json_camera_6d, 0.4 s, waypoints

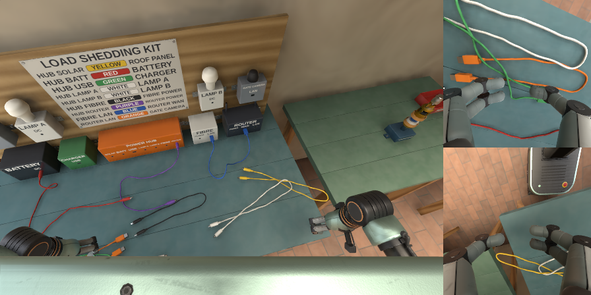R 338 262 706, 0 52 85, -100 0 0, 37, tips 0 -27 130, 12 26 131, -12 26 131. L -442 346 694, 0 52 85, -86 43 -26, 36, tips 0 27 130, 12 -26 130, -12 -26 131. Base. Head 0 58. Camera 817, 0 -52 -85
{"right": {"position": [0.338, 0.262, 0.706], "rotation": [0.003, 0.854, -0.520, -1.000, 0.001, -0.004], "gripper": 0.037, "thumb": [0.000, -0.027, 0.130], "index": [0.012, 0.026, 0.131], "middle": [-0.012, 0.026, 0.131]}, "left": {"position": [-0.442, 0.346, 0.694], "rotation": [0.506, 0.735, -0.452, -0.863, 0.431, -0.265], "gripper": 0.036, "thumb": [0.000, 0.027, 0.130], "index": [0.012, -0.026, 0.130], "middle": [-0.012, -0.026, 0.131]}, "base": [0.000, 0.000, 0.000], "head": [0.001, 1.020]}

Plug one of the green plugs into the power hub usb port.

{"right": {"position": [0.338, 0.261, 0.706], "rotation": [0.003, 0.854, -0.520, -1.000, 0.001, -0.005], "gripper": 0.036, "thumb": [0.000, -0.027, 0.130], "index": [0.012, 0.026, 0.131], "middle": [-0.012, 0.027, 0.131]}, "left": {"position": [-0.497, 0.268, 0.742], "rotation": [0.597, 0.683, -0.421, -0.802, 0.507, -0.316], "gripper": 0.036, "thumb": [0.000, 0.027, 0.130], "index": [0.012, -0.027, 0.130], "middle": [-0.012, -0.026, 0.131]}, "base": [0.000, 0.000, 0.000], "head": [-0.001, 1.018]}
